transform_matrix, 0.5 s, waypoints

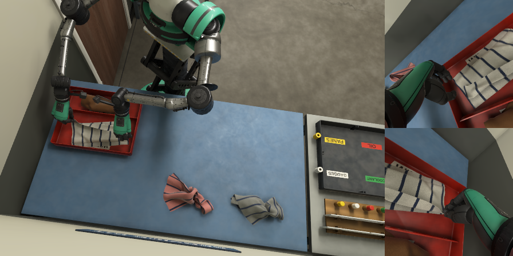R 624 -81 878, -8 -4 -100, 91 41 -8, 0, tips 14 46 124, 23 51 126, 5 47 125, -13 47 122, -28 49 109. L 500 153 918, -15 -10 -98, -80 -57 18, 30, tips 15 -24 124, 21 -69 125, 4 -70 125, -13 -70 121, -28 -72 109. Base. Camera 655 625 2083, -31 -19 -93, -66 75 7
right matrix: -0.409 0.909 -0.075 0.624 0.912 0.408 -0.035 -0.081 -0.001 -0.083 -0.997 0.878; gripper: 0.000; thumb: 0.014 0.046 0.124; index: 0.023 0.051 0.126; middle: 0.005 0.047 0.125; ring: -0.013 0.047 0.122; little: -0.028 0.049 0.109
left matrix: 0.576 -0.803 -0.151 0.500 -0.818 -0.567 -0.103 0.153 -0.003 0.183 -0.983 0.918; gripper: 0.030; thumb: 0.015 -0.024 0.124; index: 0.021 -0.069 0.125; middle: 0.004 -0.070 0.125; ring: -0.013 -0.070 0.121; little: -0.028 -0.072 0.109
base: 0.000 0.000 0.000

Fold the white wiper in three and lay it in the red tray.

right matrix: -0.492 0.869 -0.057 0.631 0.871 0.490 -0.037 -0.088 -0.004 -0.068 -0.998 0.880; thumb: 0.017 0.066 0.116; index: 0.020 0.037 0.120; middle: 0.005 0.041 0.122; ring: -0.013 0.048 0.122; little: -0.027 0.049 0.109
left matrix: 0.576 -0.795 -0.191 0.506 -0.818 -0.560 -0.135 0.122 0.000 0.234 -0.972 0.900; middle: 0.004 -0.069 0.125; ring: -0.012 -0.069 0.121
